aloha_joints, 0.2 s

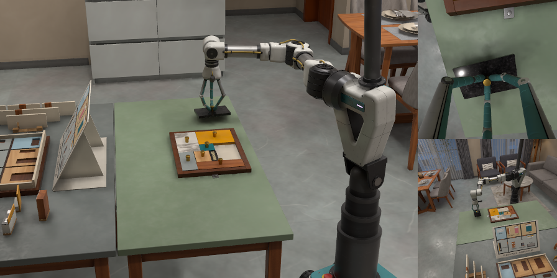R joints 102 117 -93 90 86 -92 29, 184 -830 42, 0 0 -100, 55 -84 0, 10, tips 0 -12 198, 10 5 198, -10 6 199. Torso joints 270. Base. Camera 1388 1398 1121, -42 -79 -44, -88 47 -1
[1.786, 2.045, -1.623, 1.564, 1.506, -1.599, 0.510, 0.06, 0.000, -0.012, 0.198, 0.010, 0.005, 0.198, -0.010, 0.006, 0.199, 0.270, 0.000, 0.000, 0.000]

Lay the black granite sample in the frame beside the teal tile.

[1.780, 2.076, -1.535, 1.709, 1.530, -1.687, 0.472, 0.00, 0.000, -0.004, 0.195, -0.001, -0.001, 0.193, 0.001, -0.001, 0.194, 0.268, 0.000, 0.000, 0.000]
